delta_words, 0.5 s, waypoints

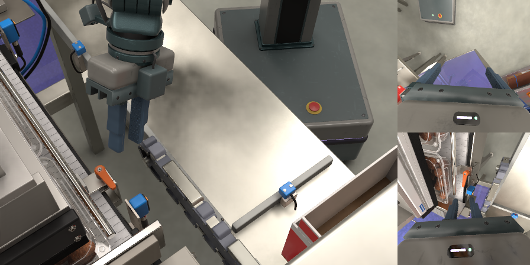R -103 633 382, -15 86 -48, 61 46 64, 27. L 692 466 705, 0 100 0, 100 0 7, 110. Camera 1651, -1 85 52, 100 1 0

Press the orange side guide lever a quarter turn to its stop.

R left 18 down 55 near 20 L right 0
